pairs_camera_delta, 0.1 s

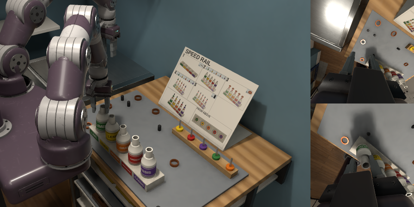R -217 21 1371, -3 82 57, 100 5 -1, 43. L -201 -222 1482, -5 82 57, 83 34 -43, 43. Base. Camera 1806, 4 -82 -57

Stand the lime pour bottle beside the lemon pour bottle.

R: position x=+1 y=+1 z=+0 rotation rx=-0.1 ry=+0.1 rz=+0.2 | L: position x=-1 y=+0 z=+0 | base forward=+0 left=+0 turn_left=+0.0
